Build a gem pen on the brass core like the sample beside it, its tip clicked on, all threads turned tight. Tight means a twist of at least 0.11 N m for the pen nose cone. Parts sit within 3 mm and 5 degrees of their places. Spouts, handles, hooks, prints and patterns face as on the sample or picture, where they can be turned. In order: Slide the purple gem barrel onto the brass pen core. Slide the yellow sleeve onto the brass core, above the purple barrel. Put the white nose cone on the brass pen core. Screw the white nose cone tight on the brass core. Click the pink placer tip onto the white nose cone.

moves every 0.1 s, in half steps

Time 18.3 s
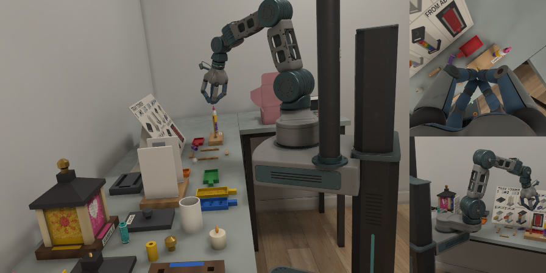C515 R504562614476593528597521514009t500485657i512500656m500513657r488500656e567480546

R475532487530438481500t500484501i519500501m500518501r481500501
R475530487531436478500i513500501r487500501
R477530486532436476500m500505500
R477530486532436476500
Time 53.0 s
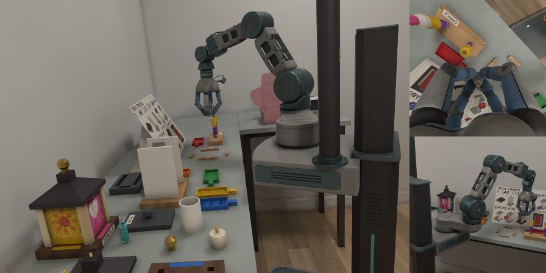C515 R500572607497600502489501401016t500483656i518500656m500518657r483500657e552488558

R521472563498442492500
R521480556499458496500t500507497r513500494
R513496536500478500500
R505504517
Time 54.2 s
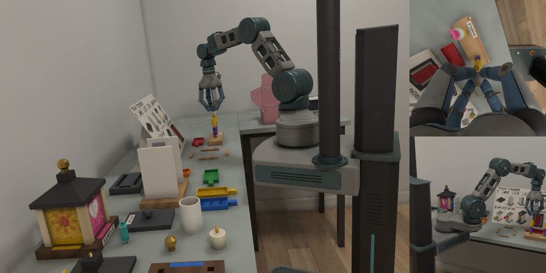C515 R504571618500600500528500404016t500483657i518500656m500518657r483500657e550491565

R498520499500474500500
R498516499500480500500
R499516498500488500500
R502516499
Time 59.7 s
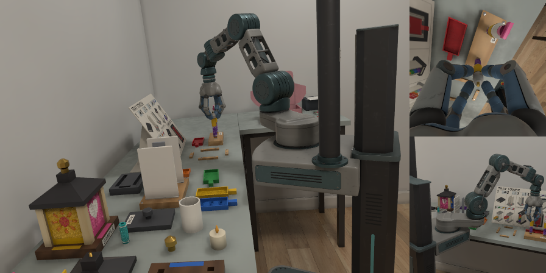C515 R503579618500600500591500458029t500476657i524500657m500524658r476500657e540487562

R500500500500402500500
R500500500500392500500
R500500500500392500500
R502500499500392500500
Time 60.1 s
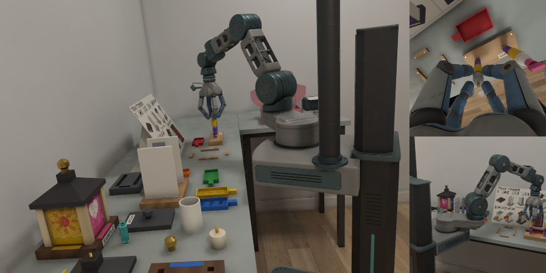C515 R503579618500600501594500533030t500475658i524500657m500524658r476500658e542487563

R500500500498390501500e515506508
R500498500498390501500
R502500501500390500500
R500500500500392500500
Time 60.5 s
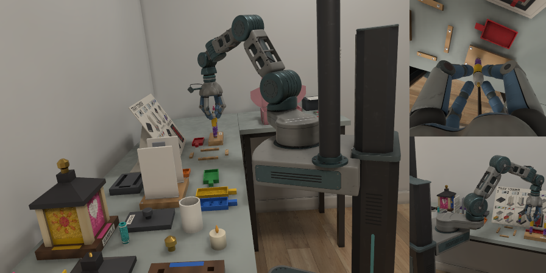C515 R504579618500600500541500591030t500476658i524500657m500524658r476500658e544488564

R500500500500392500500
R500500500500390500500
R500500500500390500500
R500500500500392500500
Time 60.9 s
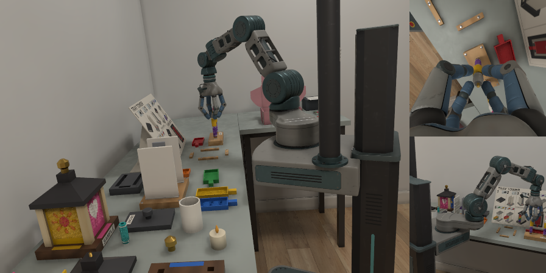C515 R503579618500600500463500593030t500476658i524500657m500524658r476500658e546489565

R500500500500392500500e512508505
R500498500500390500500
R502498499500390500500
R500500500500392500500
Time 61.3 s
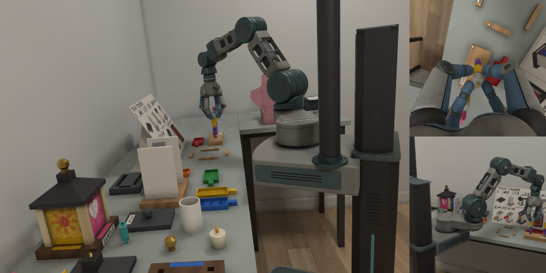C515 R504579618500600500408500538030t500476658i524500657m500524658r476500658e547490565

R500500500500392500500
R500500500500390500500
R499500498500390500500
R499500498500392500500
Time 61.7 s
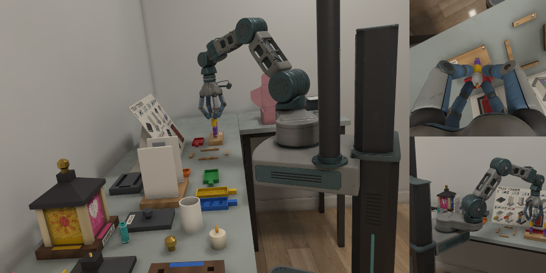C515 R504579618500600500408500460030t500476658i524500657m500524658r476500658e548491566

R500500500500392500500e509510502
R500500500500390500500
R500500500500390500500
R500500500500392500500
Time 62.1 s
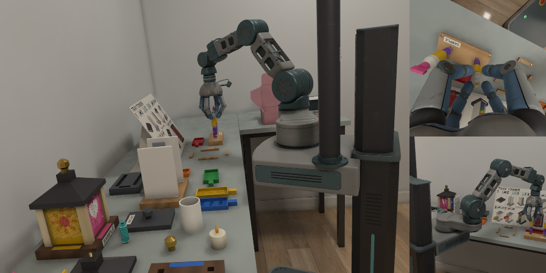C515 R504579618500600499465499406030t500476658i524500657m500524658r476500658e549493566

R500500500500392500500
R502498499501390502500
R500498500501414502500
R500500500502458499500
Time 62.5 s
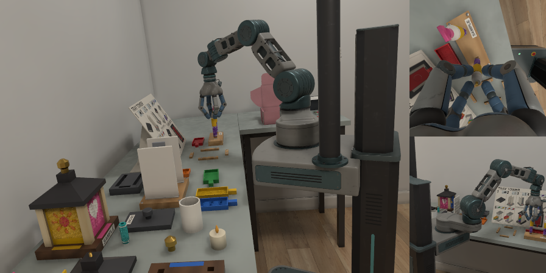C515 R504579618500600500531500405030t500476658i524500657m500524658r476500658e550493566

hold
R500500500500500500500
hold
hold
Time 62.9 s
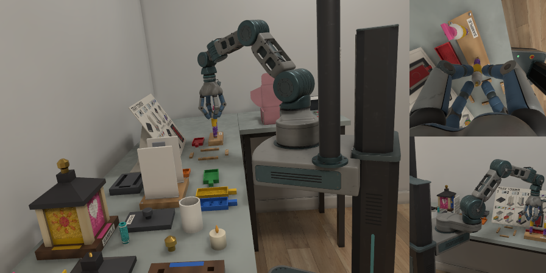C515 R504579618500600500532500405030t500476658i524500657m500524658r476500658e550493566

R500500500500500500500t500506500i495500500m500495500r505500500
R498500501500506500500
R499500502500544500500t500506500i495500500m500495500r505500500
R500500500500586500500t500505500i495500500m500495500r505500500e500500500
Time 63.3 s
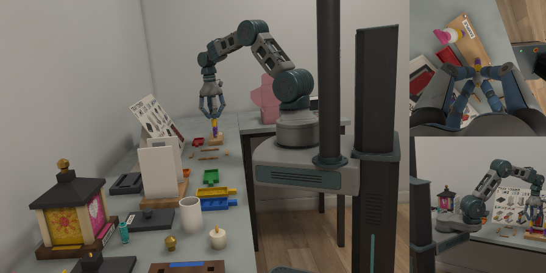C515 R504579618500600500511500401019t500481658i520500657m500520658r480500658e549493566

R500500500500606500500t500502500i497500500m500497500r503500500
R500498500500608500500t500504498i494500497m500494497r506500497
R500500500500610500500t500508495i489500494m500488493r511500494
R500500500500610500500t500510494i485500492m500484491r515500492
